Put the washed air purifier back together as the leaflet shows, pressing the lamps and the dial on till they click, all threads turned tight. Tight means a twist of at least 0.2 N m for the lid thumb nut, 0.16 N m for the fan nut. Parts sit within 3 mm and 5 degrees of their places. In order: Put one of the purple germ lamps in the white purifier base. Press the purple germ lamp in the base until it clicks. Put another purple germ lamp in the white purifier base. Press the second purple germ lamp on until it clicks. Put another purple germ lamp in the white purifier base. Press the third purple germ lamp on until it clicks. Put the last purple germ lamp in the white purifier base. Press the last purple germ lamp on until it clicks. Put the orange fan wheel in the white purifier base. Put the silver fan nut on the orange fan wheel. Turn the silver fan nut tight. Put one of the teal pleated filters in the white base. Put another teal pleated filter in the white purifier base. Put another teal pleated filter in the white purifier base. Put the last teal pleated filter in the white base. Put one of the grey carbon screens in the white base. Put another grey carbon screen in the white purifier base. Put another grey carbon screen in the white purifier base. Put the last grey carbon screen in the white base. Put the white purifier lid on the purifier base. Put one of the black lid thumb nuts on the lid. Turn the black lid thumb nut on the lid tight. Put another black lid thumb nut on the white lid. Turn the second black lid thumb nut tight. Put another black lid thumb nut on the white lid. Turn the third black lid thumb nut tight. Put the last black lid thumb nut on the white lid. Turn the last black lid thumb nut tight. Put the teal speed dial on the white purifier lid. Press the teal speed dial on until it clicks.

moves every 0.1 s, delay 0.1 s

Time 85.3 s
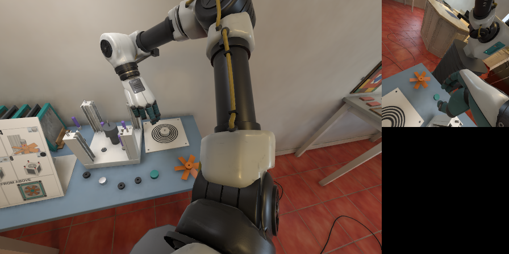C545 R472587349509599508556502417030t515524624i523569625m506569625r490541565l478539559e516509339 E436542

hold
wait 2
B503502502
B509505508
B517510517
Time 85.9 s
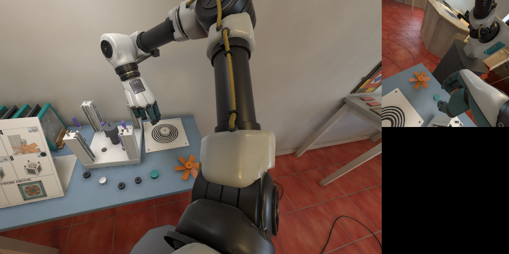C545 R472587348509599508556502417030t515524624i523569625m506569625r490541565l478539559e516509339 E436542

B525515525
B532520530
B537524536
B540526540
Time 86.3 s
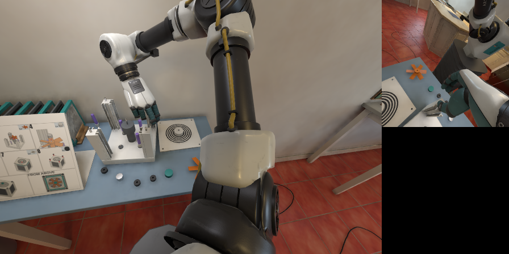C545 R471587348509599508556502417030t515524624i523569625m506569625r490541565l478539559e515509338 E436542

B543527542
B545528544
B544528544
B542527542
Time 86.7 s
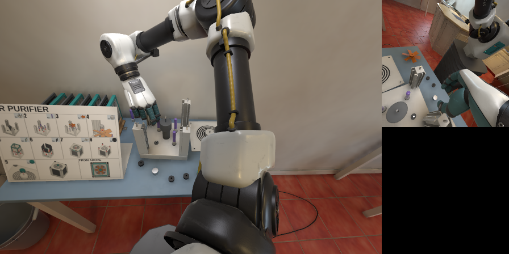C545 R472587348509599508556502417030t515524624i523569625m506569625r490541565l478539559e516509338 E436542

B539525539
B535522534
B529519529
B522514522
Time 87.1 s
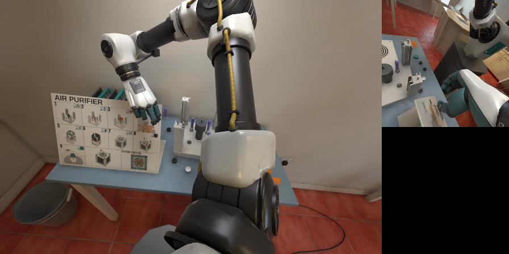C545 R472587348509599508556502417030t515524624i523569625m506569625r490541565l478539559e518509339 E436542

B515509514
B507504506
hold
hold
